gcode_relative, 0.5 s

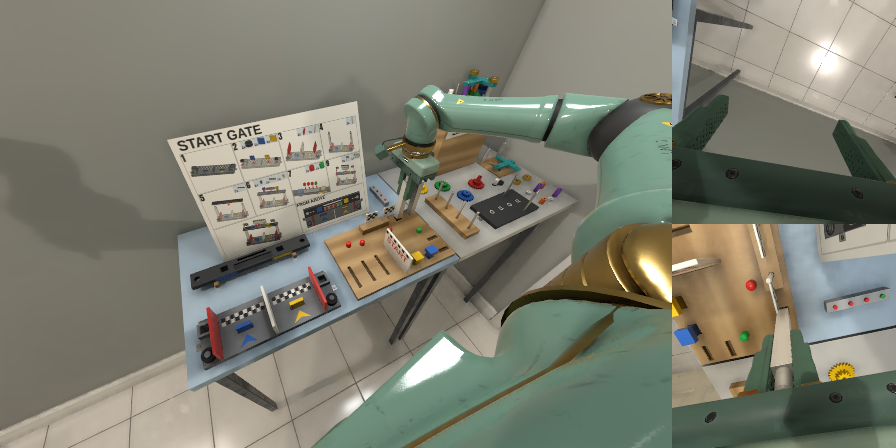R 450 -476 108, 1 0 -100, 99 -17 1, 15. L 475 338 249, 0 0 -100, 0 100 0, 110. Base. Camera 156 -46 529, 54 -39 -74, -58 -81 0

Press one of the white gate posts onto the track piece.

T1 G91 G1 X1.0 Y37.8 Z99.6 A0.0 B0.0 C0.0 S0.1
